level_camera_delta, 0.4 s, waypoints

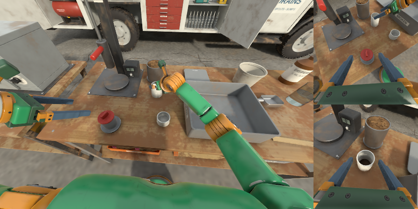R 10 391 440, -23 67 70, 95 -1 32, 80. L -262 277 204, 33 76 56, 86 1 -51, 80. Camera 492, 0 79 61, 100 0 0

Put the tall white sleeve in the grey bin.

R490542528500500500500 L500500500
